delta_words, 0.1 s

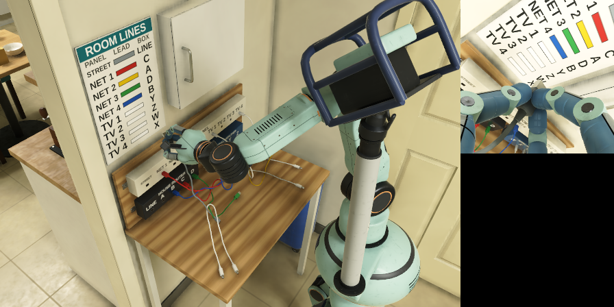R -170 659 851, -65 26 71, 56 -48 68, 6, tips 0 -15 146, 3 1 145, -13 8 146. Base. Camera 1200, 0 64 76, 100 1 0

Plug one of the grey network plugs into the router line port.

R right 3 up 23 away 11 tipaway 2 tipleft 2 close 6t499508497i498499499m508492495 B500500500
